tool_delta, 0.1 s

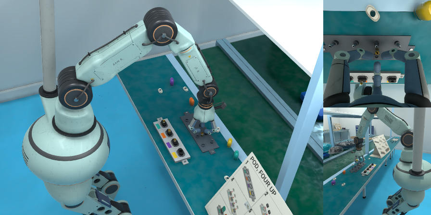R 192 1308 1243, 0 100 0, -12 0 -99, 21, tips 0 -18 132, 16 9 132, -16 10 132. Base. Camera 1348, 1 69 73, 100 -1 0

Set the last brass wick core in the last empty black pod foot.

R501500505501501498499t500500500i500499500m500500500 B500500500
